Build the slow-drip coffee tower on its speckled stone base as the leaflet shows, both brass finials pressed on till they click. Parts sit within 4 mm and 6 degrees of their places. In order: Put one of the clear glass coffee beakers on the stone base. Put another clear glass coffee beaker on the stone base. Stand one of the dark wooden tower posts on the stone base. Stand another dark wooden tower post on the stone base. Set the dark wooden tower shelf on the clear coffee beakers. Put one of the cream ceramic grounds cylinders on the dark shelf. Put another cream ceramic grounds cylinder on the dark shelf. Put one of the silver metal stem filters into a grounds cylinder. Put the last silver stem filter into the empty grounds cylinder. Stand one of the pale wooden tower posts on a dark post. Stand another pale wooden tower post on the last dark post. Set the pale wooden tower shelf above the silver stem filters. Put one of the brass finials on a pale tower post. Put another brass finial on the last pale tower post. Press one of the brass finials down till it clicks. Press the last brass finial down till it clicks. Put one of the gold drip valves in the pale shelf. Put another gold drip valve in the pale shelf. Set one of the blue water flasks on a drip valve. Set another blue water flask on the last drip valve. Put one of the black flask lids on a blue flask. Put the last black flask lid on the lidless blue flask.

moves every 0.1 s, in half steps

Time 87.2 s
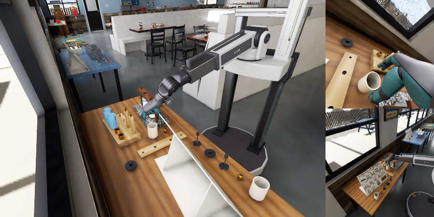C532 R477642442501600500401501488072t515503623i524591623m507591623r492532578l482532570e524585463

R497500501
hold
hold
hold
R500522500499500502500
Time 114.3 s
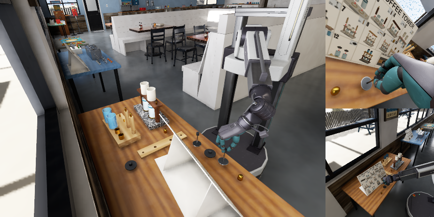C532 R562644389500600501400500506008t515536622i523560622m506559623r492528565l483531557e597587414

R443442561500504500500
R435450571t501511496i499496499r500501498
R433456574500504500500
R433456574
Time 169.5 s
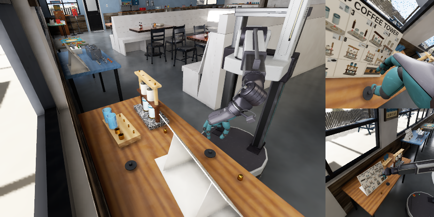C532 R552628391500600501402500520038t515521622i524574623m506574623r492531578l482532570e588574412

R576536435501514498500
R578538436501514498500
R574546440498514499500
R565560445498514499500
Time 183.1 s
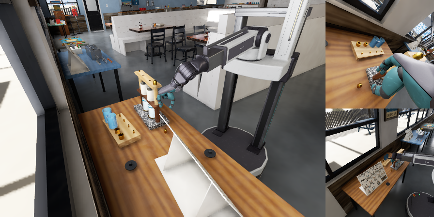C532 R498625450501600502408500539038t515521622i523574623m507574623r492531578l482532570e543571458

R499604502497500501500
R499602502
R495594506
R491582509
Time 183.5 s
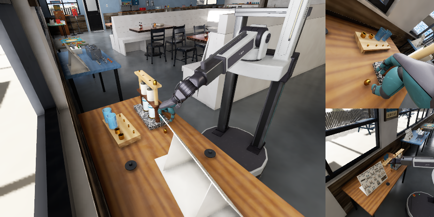C532 R497647451500600501408500540038t515521622i523574623m507574623r492531578l482532570e542589458

R490564511
R491544509
R493526505
R496510503
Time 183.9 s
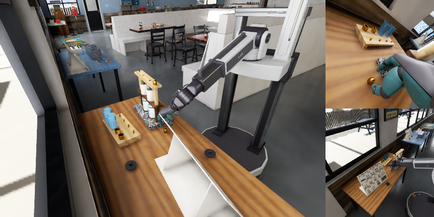C532 R496657453501600501408500540038t515521622i523574623m507574623r492531578l482532570e540598460

hold
hold
R500504500
R500524500498500499500
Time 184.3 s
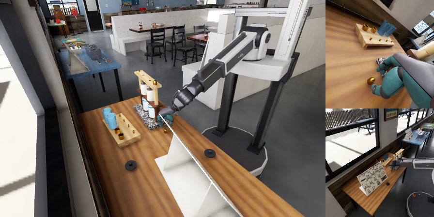C532 R496658453500600501408500540038t515521622i523574623m507574623r492531578l482532570e541599460

R501542498t500503500i500498500m500499500
R499544497t500506500i500494500m500495500
R498538499t500509500i500491500m500492500
R500522500m500490500
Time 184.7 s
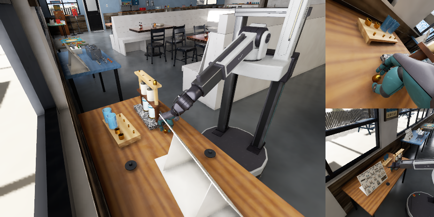C532 R496666453501600500408501540031t515525622i523570623m507571623r492531578l482532570e540606460

Rt500505500i500494500m500496501
Rt500505499i500495499m500496500
Rt501504499i500497500m500499500r500500499
Rt501508497i500495499m500496498r500499496l501499498
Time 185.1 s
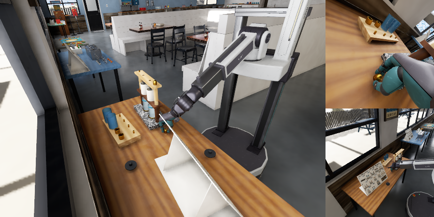C532 R496667453501600500408501540017t515531622i524563623m507564623r492531578l482532570e540607460

Rt501510497i499494499m499495498l501499496
Rr500499496l502499496
Rt501509497i499494499r500499496l502499496
Rt501510497m500495499r500499496l502500496
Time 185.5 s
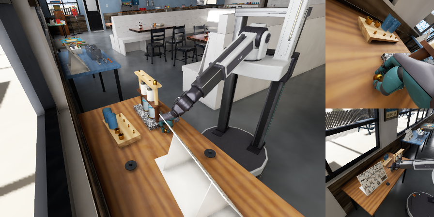C532 R496667453501600500408501540015t515532622i524562623m506563622r492530574l483531566e540607460

Rr500499496l501499496
R497498501t501511497r500499496l501499496
R498484499t501512496i499494499m500495498r500499496l500499496
R499464497r500499496
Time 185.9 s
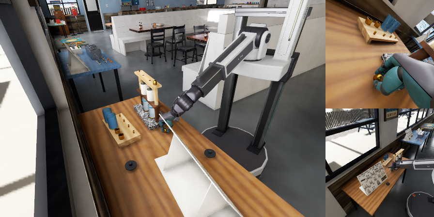C532 R496666453501600500408501540014t514532622i524561623m506562623r492529570l484530560e540605460

R503438490502500501500t502512496r500499496
R505414485504500502500r500500496l500501499
R505400485t502513495m500494497r500500496
R501396489t502515494i499493498m500493497l500501499
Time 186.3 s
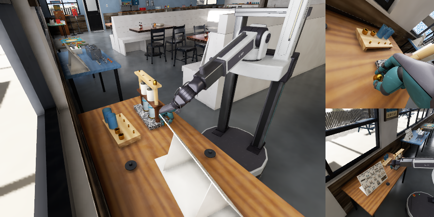C532 R497649450500600502408499540014t515532622i524561623m506562623r492528566l483530558e542591458

R496394494501500498500r500500497
R494392495t502514495
R491392496
R490392497
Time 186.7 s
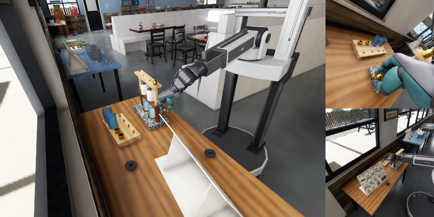C532 R496626449500600502408500540014t515533621i524561622m507562622r492528564l483531557e541572457

R485394499
R477396507
R461406521
R445420536
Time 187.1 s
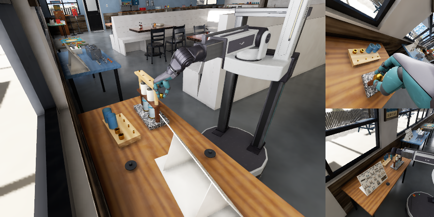C532 R491604451501600502408500540014t515533621i524561622m507562622r492528564l483531557e537553458

R432440549
R426456564
R431470578499500502500
R439480588
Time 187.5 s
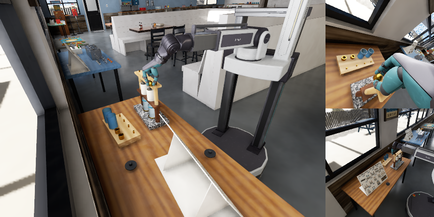C532 R477593464501600501408500539014t515533621i524561622m507562623r492528564l483531557e525545469

R452488594
R460492601500500500500
R464492602
R465492603500500500500
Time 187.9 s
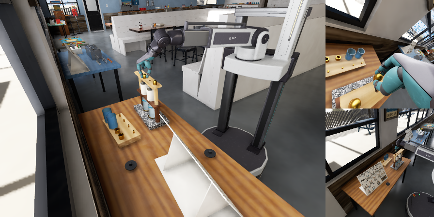C532 R468591486501600501408501539014t515533621i524561622m507562623r492528564l483531557e518543488

R466492601
R468494602499500502500
R466494601
R466492601500502500500
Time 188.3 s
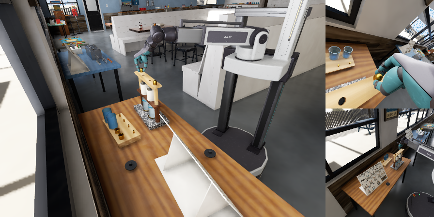C532 R461589508501600500408501539014t515533621i524561622m507562623r492528564l483531557e512541507

R468492593
R474496581500500500500
R484508552
R491518522
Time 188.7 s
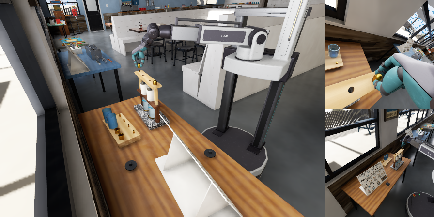C532 R456589525501600499408501539014t515533621i524561622m507562623r492528564l483531557e508541521

R497514505
hold
hold
hold
R496504498
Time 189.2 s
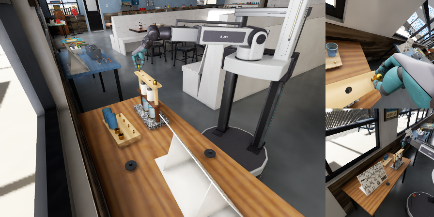C532 R456591526501600499408501539014t515533621i524561622m507562623r492528564l483531557e507543522

R495506497503500499500
R496506498
R499506497
R499508497
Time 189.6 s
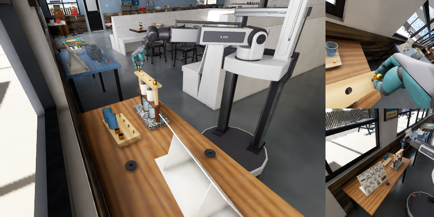C532 R456592526501600500408501539014t515533621i524561622m507562623r492528564l483531557e507544521

R499510497
R498512499
R498510499
R501506498
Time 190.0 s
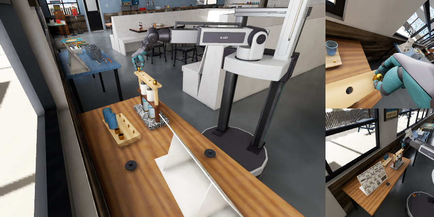C532 R455595526501600500408501539014t515533621i524561622m507562622r492528564l483531557e507546521

R501502498
hold
hold
R499506497t501507498i499496499m500497499
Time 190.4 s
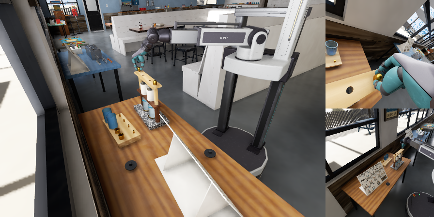C532 R455595526501600500408501539014t515533621i524561622m507562623r492528564l483531557e507546521

R499510497t500501500i500501500m500501500r500500499
R498508499t500499500r500500501
Rr499500500
Rt500499500i500501500m500501500r500500499
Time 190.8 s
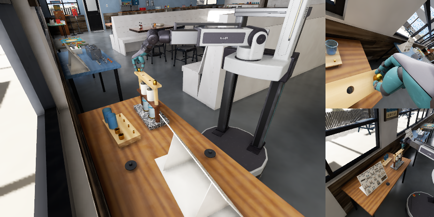C532 R455596526501600500408501539017t514531622i524563623m507564623r492528565l483531557e507547521

Rr500500499
Rt500495500i500505500m500505500r500500501
Rt501490499i500509500m500508500r500501506l500500502
Rt501491500i500509500m500508500l500500509
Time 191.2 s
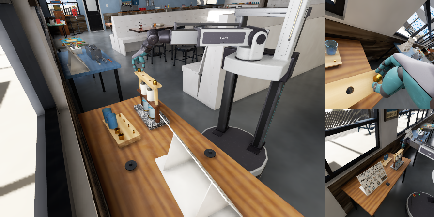C532 R455596526501600500408501539030t515524622i524570623m507570623r492529568l483531558e507547521

Rr499502509l499501507
Rr499502508l499501507
R501490498l500501505
R501476498l500501505
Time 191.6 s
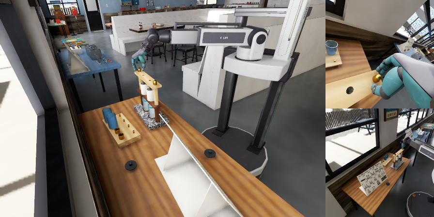C532 R456595526501600500408501539038t515520622i524573623m507574623r491531577l482532567e507546521

R499466497502500505500l500501504
R499462497505500513500i499501500
R496466498509500522500
R492474498513500528500
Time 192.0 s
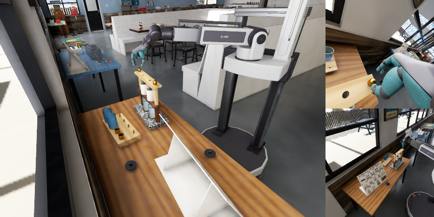C532 R455587526489599505409488539038t515520622i523574623m507574623r491531578l482532570e511543520

R487482498513502533500l500500501
R485486499513502533500
R482490500514500531500
R482494500513500528500
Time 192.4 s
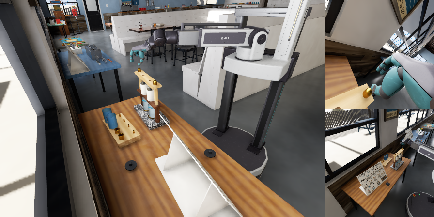C532 R451584527467593515414464537038t515520622i523574623m507574623r491531578l482532570e516547517

R485498499508500524500
R489498499507500517500
R494500499504500511500
hold
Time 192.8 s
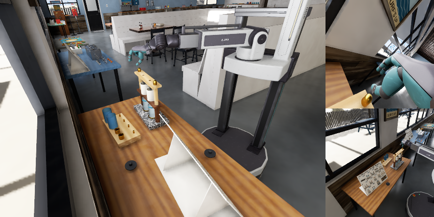C532 R448584527457589519419453536038t515520622i523574623m507574623r491531578l482532570e518552516

hold
hold
Rt506503501i501505500m500502500
Rt529517498i502521498m500514502r500502506l500501502
Rt548537486i503543489m499535500r496526533l497508516
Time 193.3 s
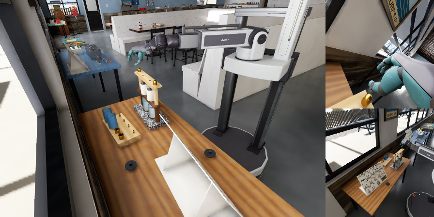C532 R448584527457588518419453536041t534529622i525588622m507582624r491532582l481533572e518552516

Rt545555470i502553476m498562484r492574537l486540532
Rt519562458i501543473m498559475r492600510l479575517
Rt495550463i501524479r496578488l483573498
Rt483531477m499514487r499538481l490549481
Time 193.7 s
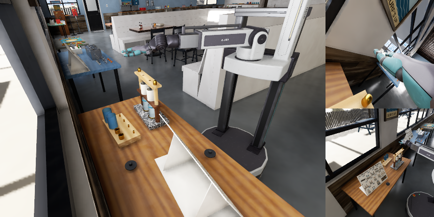C532 R448584527457588518419453536030t565597578i527638594m505646602r483631603l461608593e518552516

Rt488512492i500503496m499505493
Rt493503499r499508492l499506493
R498514499l500502497
R498534499t499500501l500501498
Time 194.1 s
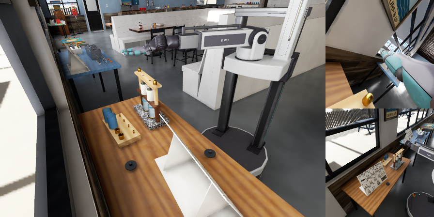C532 R448586527457588518419453536026t555604574i527640592m504650597r482640594l460619582e518553516

R499558497r500502498l500501498
R499576497
R499578497
R498568499r500500499
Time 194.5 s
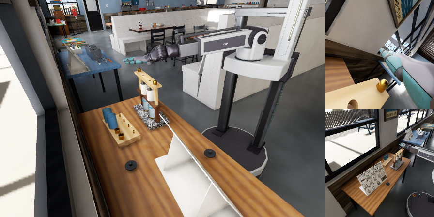C532 R448599527457588519419453536026t555604575i527640592m504650597r482642593l460620581e518565516

R500554500r500501499
R500540500
R499532497
R499528497
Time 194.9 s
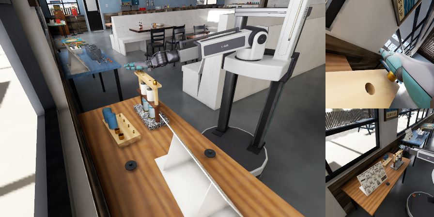C532 R448609527457588519419453536026t555604575i527640592m504650597r482642592l460620581e518573516

R498526499
R497524501
R496524500
R494530499
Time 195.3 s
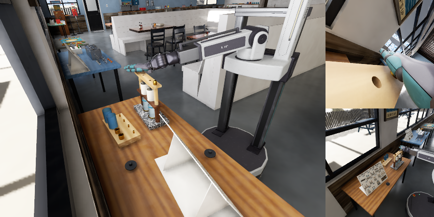C532 R448612527458589518419454535026t555604575i527640592m504650597r482642592l460620581e517576516

R493532501502500501500
hold
R496522500
R496508500
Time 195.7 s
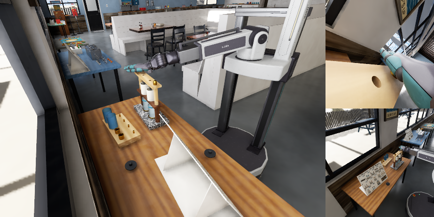C532 R449612527459589518418455535026t555604575i527640592m504650597r482642592l460620581e517575516

R497492501
R499476502
R500472500
hold
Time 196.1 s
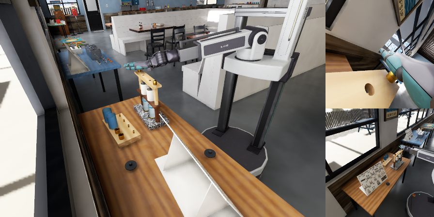C532 R448608527458589519419454535026t555604575i527640592m504650597r482642592l460620581e518573516

hold
hold
R510484480
R520470459
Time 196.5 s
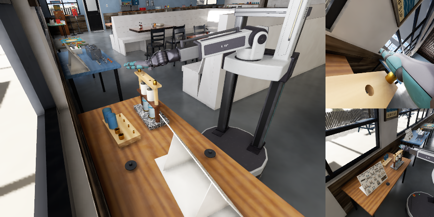C532 R450606525457588519419453535026t555604575i527640592m504650597r482642592l460620581e519571514

R532474433
R543488416
R547496407
R548500406
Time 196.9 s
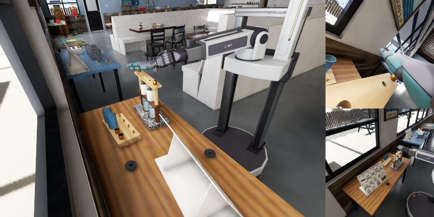C532 R459603507457588519419453535026t555604575i527640592m504650597r482642592l460620581e527568501

R548502406
R547504407
R547504407
R547506407
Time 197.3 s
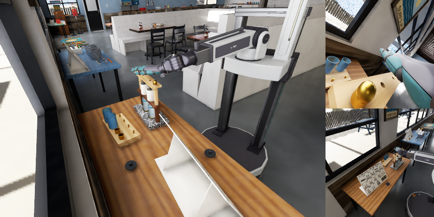C532 R469603487457588519419452535026t555604575i527640592m504650597r482642592l460620581e535569485

R543510416
R535516428
R523524449
R512528470
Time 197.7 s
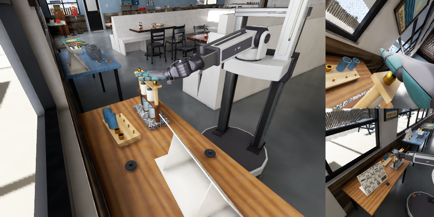C532 R476607474457588520419453535026t555604575i527640592m504650597r482642592l460620581e541571472

R505530489
R501530498
R497526501
R496524500
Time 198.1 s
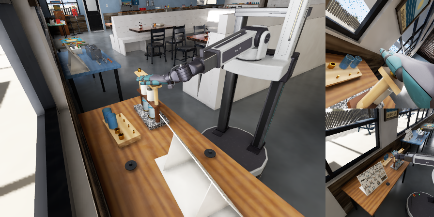C532 R476612473457588519419453535026t555604575i527640592m504650597r482642592l460620581e542575471

R493528501
R493532501
R493532501
R495502497500500500500
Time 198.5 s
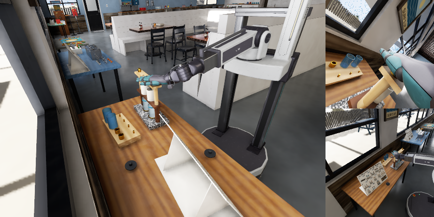C532 R476612473459589519418455535026t555604575i527640592m504650597r482642592l460620581e541576471

R494502499
hold
R499504502
hold
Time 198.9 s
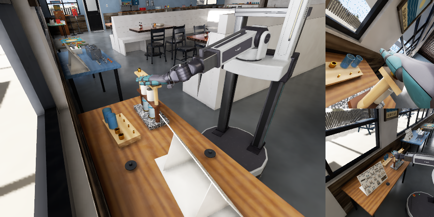C532 R476612473458589519418454535026t555604575i527640592m504650597r482642592l460620581e541575471

hold
R497502501
R497500501
R497498501
R500484500501500503500
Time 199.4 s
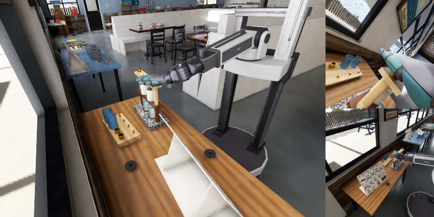C532 R476611473458589519418454535026t555604575i527640592m504650597r482642592l460620581e541575471

R500474500
R500482500
hold
hold
R498500499
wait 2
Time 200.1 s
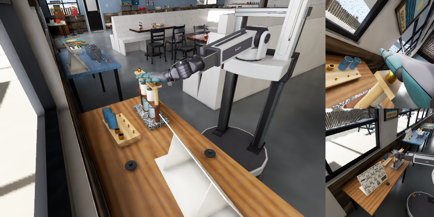C532 R476608473457588519419453535026t555604575i527640592m504650597r482642592l460620581e542572471

R497500501
hold
hold
R498498499
R498480499
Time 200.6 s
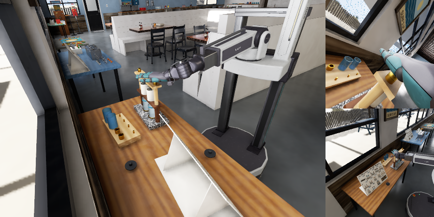C532 R476607473457588519419453535026t555604575i527640592m504650597r482642592l460620581e542572472

R500458500
R500438500
R501426498
R501430498
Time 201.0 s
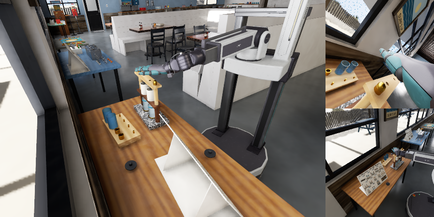C532 R476595473457588519419453535026t555604575i527640592m504650597r482642592l460620581e542562472

R498440499
R498454499502500501500
R498468499
R498484499
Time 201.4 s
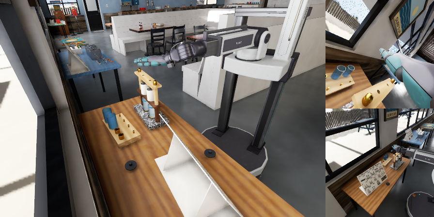C532 R476585473457588520419453535026t555604575i527640592m504650597r482642592l460620581e542553472

R498496499
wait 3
Rm500501498
Rt511492504i500496506m501499501r500499501
Rt522468520i499485516m501489511r501479518l500495506
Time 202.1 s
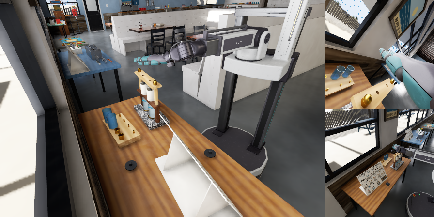C532 R476584473457588520419453535027t557602576i527639593m504650597r482642592l460620581e542553472

Rt514439537i498476521m502474521r504433525l505465521
Rt481417543i497469520m502465521r507406502l515430512
Rt444416529i498478512m501469515r507416473l519424487
Rt444444512i499487506m500479507l511447473
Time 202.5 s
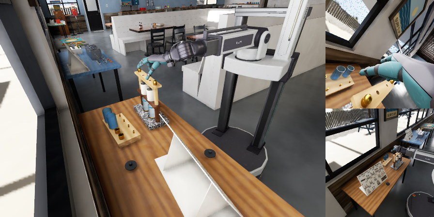C532 R476584473457588520419453534077t551519623i524608617m506616620r488548603l472554597e542553472

Rt469472500i500496502r504484478l509479476
Rt487489497l506496492
R496500500t495497498i500498501m500497500r501497493l503499495
R479490507503494493500t496502498i500495502m500494500
